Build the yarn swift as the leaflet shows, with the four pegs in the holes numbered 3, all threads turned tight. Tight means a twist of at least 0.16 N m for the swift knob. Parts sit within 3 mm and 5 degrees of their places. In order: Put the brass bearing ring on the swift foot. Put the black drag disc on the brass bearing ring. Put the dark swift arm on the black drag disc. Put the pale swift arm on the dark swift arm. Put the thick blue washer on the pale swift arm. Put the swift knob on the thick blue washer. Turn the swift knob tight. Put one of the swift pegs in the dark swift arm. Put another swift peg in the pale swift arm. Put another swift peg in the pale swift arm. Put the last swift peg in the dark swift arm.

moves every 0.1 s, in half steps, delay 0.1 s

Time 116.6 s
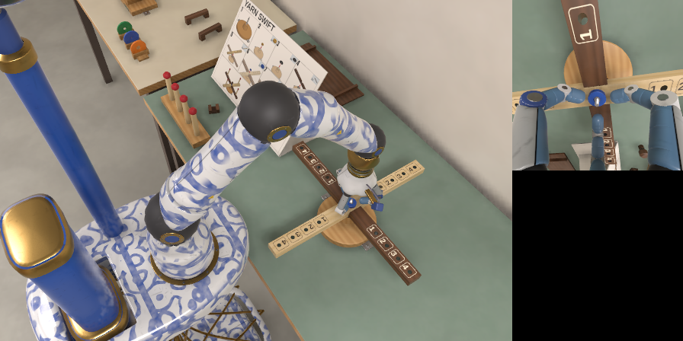C554 R555747407502600503401501513041t500472633i525514633m476514633e502632375

R467468528498498500500
R439482548498496502500
R425494559498494502500
R423504562
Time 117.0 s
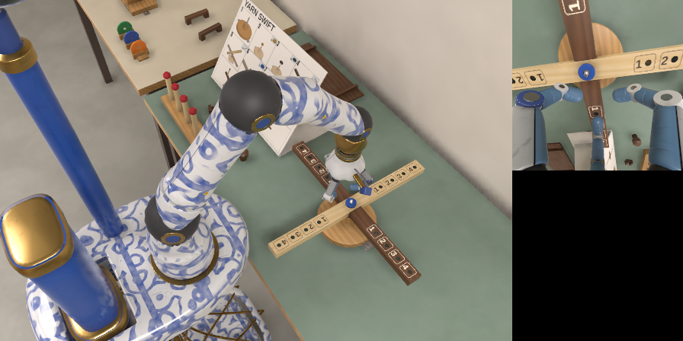C554 R543741417501600502401501510047t500469633i527516633m472516632e493627378

R423510562500496500500
R422512562500494502500
R423512562
R423512562498496500500
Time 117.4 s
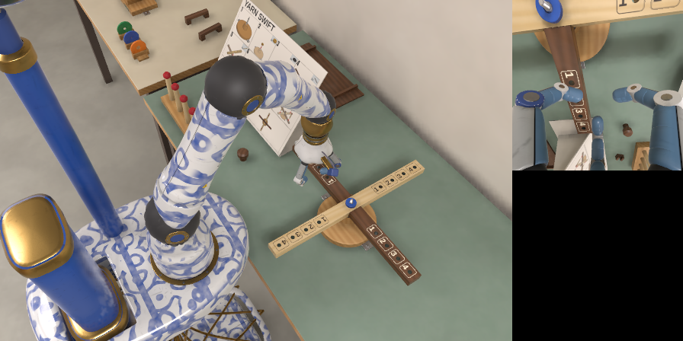C554 R528743428501600502400501507048t500469633i527516633m472516632e489625382

R423512562498494500500
R423514562
R423514562500496502500
R423514562500494502500
